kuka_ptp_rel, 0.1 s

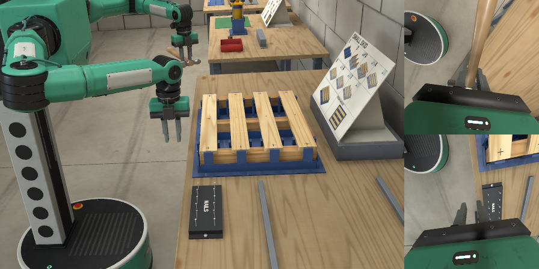R joints 88 73 -96 114 -94 83 -49, 500 -400 180, 0 0 -100, 100 1 0, 24. L joints 78 68 -84 117 84 -88 -17, 499 350 187, 0 1 -100, 91 41 0, 24. Torso joints 644. Base. Camera 647 -1528 749, -5 89 -45, 100 2 -6

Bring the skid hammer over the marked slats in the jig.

R: PTP_REL {A1 -0.03, A2 0.04, A3 -0.02, A4 0.05, A5 -0.04, A6 -0.04, A7 0.02}
R: GRIP(13.5)
L: PTP_REL {A1 -0.05, A2 -3.53, A3 -0.29, A4 -1.31, A5 -0.59, A6 -0.14, A7 2.19}
L: GRIP(0.0)
